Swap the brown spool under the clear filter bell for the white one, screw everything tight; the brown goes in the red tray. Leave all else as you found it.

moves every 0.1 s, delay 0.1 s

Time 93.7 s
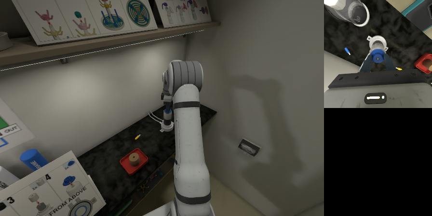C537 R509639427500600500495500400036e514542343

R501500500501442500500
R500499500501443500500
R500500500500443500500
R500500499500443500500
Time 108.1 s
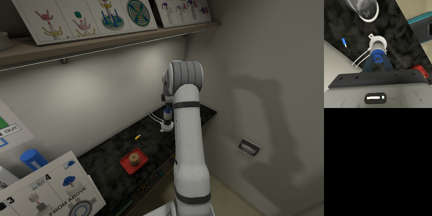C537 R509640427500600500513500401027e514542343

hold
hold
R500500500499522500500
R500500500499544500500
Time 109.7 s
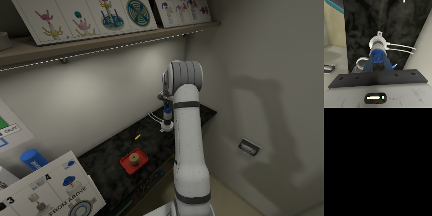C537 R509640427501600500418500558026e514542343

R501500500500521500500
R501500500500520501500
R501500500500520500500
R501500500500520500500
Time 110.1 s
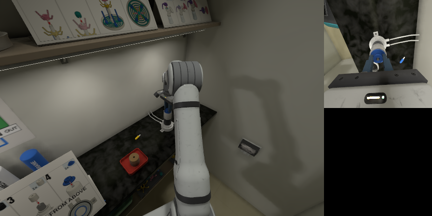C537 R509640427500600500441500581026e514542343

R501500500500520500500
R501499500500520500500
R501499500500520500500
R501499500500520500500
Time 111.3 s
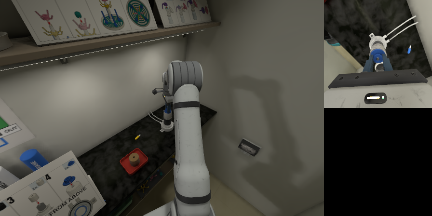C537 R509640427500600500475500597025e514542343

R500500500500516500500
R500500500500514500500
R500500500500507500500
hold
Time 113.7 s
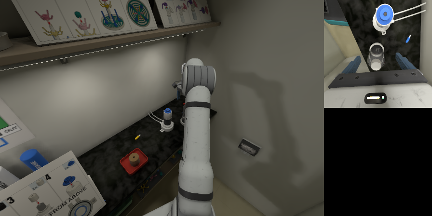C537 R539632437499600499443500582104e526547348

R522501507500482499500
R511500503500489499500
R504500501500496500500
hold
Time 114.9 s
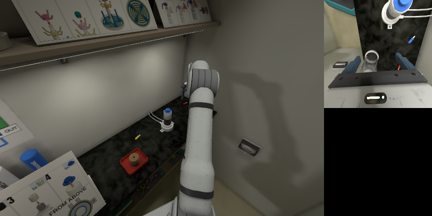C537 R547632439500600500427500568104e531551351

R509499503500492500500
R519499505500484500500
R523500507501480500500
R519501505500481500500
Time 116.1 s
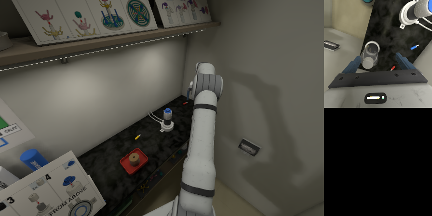C537 R561632443501600500405501530104e537557354

R528500510500480500500
R519500507500482500500
R510499503501489500500
R503500501500496500500
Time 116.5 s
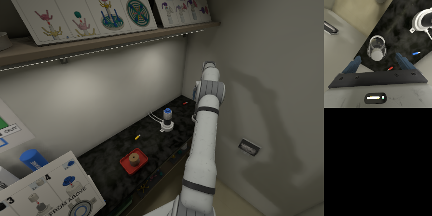C537 R571632447500600500400500503104e543565359

hold
hold
hold
R500501500501498500500
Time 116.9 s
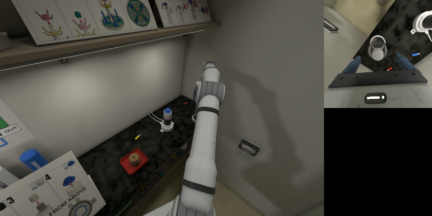C537 R571632447500600500400500502104e543566359

R500504500501496500500
R500505499500496500500
R500506499500496500500
R500506500500496500500
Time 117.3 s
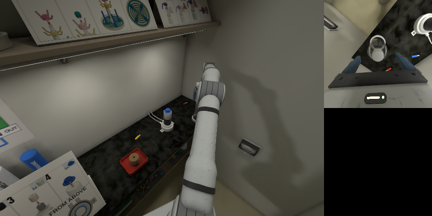C537 R571634447500600500400500497104e543566359

R500505500500496500500
R500505500500496500500
R500505499500496500500
R500506499500496500500
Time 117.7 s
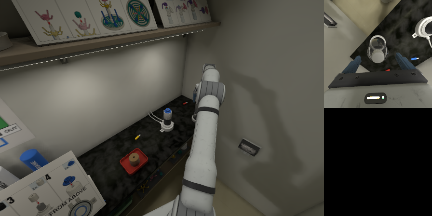C537 R571636447500600500400500491104e543566359

R500505500500496500500
R500505500500496500500
R500505500500496500500
R500506500500495500500
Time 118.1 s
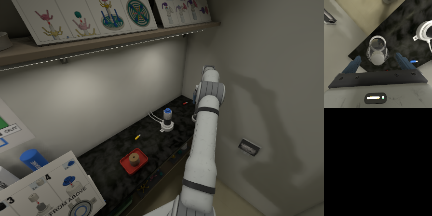C537 R571639447500600500401500485104e543567359

R500506500500495500500
R500506500500496500500
R500505500500496500500
hold
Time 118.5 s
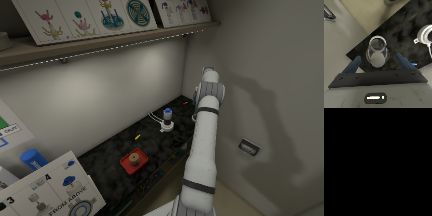C537 R571641447500600500402500478104e544567360

hold
hold
R500509499500492500500
R500518499500484500500
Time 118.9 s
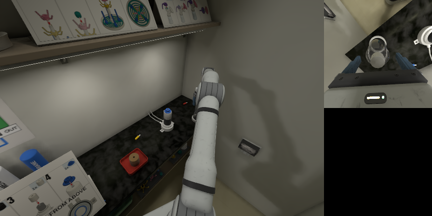C537 R571642447500600500403500476104e544568360

R500523500500480500500
R500521500500480500500
R500517500500480500500
R500511500501482499500
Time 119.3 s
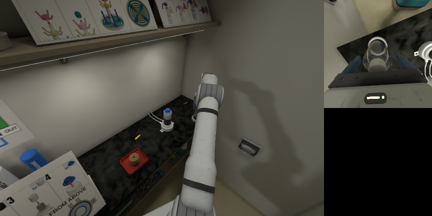C537 R571651447500600500414500449104e544570361

R500505500500489499500
R500501500500496500500
hold
R500500499500500500466
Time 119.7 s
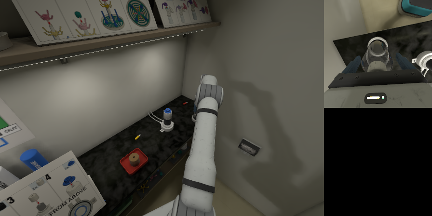C537 R571653447500600500422500438104e544571361

hold
hold
hold
hold
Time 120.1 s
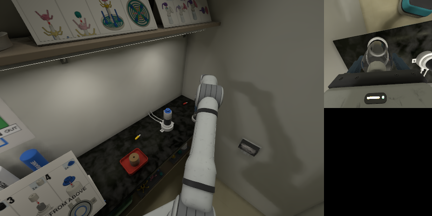C537 R571653447501600500422500438080e544570361

R500500500
hold
R500500500500500500492
hold
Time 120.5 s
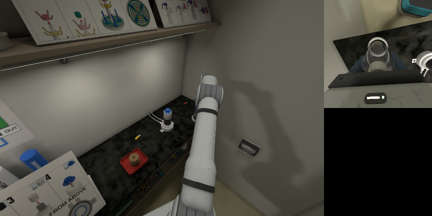C537 R571653447500600500422500438077e544571361

hold
hold
hold
R500489500
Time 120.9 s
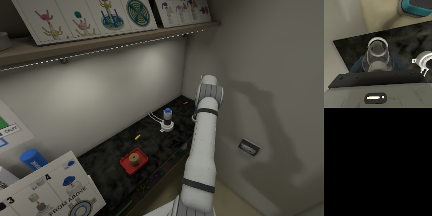C537 R571653447500600500422500438077e544571361

R499477499500499500500
R491464497500492500500
R482456494500484500500
R473454491500481500500
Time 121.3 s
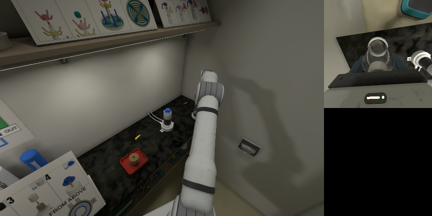C537 R568643446500600500427500432077e543567360

R467457488500480500500
R462461486500480500500
R460464486500480500500
R458466485500481501500
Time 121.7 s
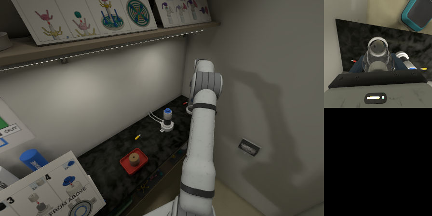C537 R554625442501600500450501414077e535554353

R456468485500481501500
R455471485500480500500
R454473484500480500500
R453477483499480500500
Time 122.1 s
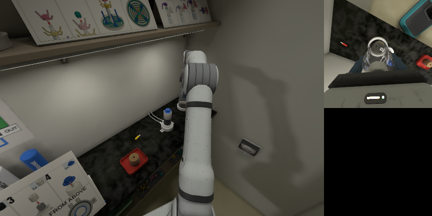C537 R535612436501600501477501403077e526544345

R452482483499481500500
R453493484500481500500
R458505486500480500500
R472522490500480501500
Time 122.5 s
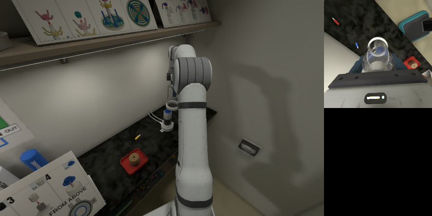C537 R515607429501600500505500400077e518538337

R486538495500480501500
R496549498500481500500
R499553499500481500500
R500550500500480500500
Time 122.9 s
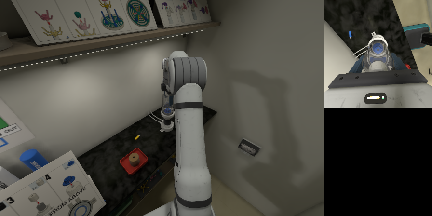C537 R509624427500600500534500406077e514538338

R501543500500480500500
R501530500500481500500
R500519499500483500500
R500510500501496500500
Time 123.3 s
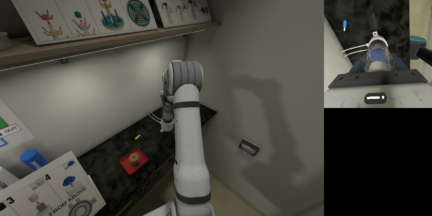C537 R510640427500600500559500420077e514542343

R500507500500511500500
R500504500500518500500
R500503500500519500500
R500502499500519500500
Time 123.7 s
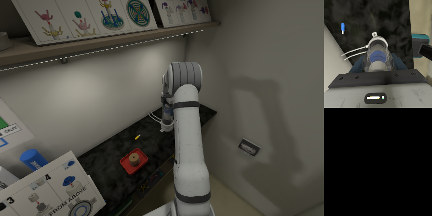C537 R509643427500600500548500412077e514543344

R500502499500518500500
R501501500500511500500
R501501500500504500500
hold
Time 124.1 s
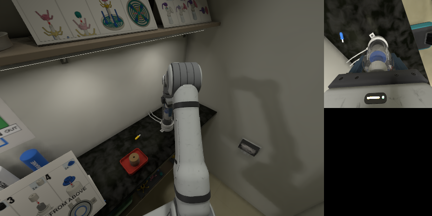C537 R509644427500600500529500404077e514543344

hold
R501501500500522500500
R501502500500544500500
R501502500500553500500
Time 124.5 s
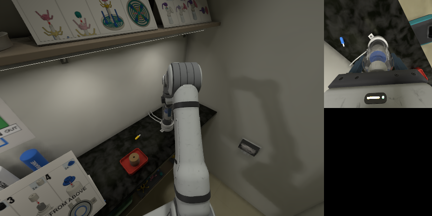C537 R509644427500600500498500400077e514543344

R501502500500554500500
R501502500500554500500
R501502500500554500500
R501501500500554500500
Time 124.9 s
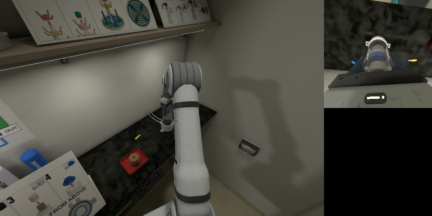C537 R509644427500600500436500424077e514544344

R500501500500554500500
R500501500500554500500
R500501500500554500500
R500501500500554500500
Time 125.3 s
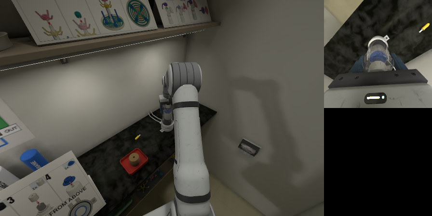C537 R509644427501600500400501492077e514544344

R500501500500554501500
R500501500500554501500
R500501500500554501500
R500501500500554501500
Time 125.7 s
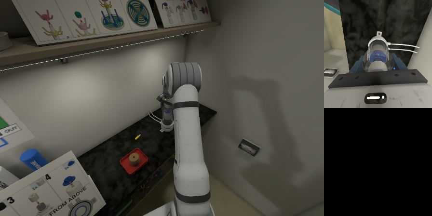C537 R509644427501600500424501565077e514544344

R500501500500554500500
R500501500500554500500
R500501500500554500500
R500501500500554500500
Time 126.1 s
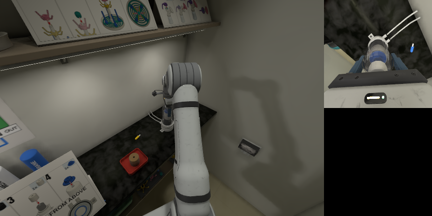C537 R509644427500600500492500600077e514544345

R500501500500554500500
R500501500500554500500
R500501500500554500500
R500501500500553500500
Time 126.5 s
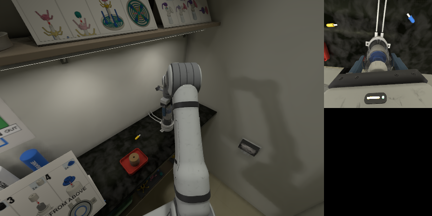C537 R509644427500600500565500576077e514544345

R500501500500550500511
R500501500500532500500
R500501500500509500500
R500500500501479500500
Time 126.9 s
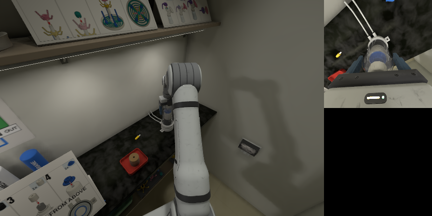C537 R509645427500600500596500529088e514544345

R500499500501456500500
R500499500500445500500
R500499500500443500500
R500500500500443500500
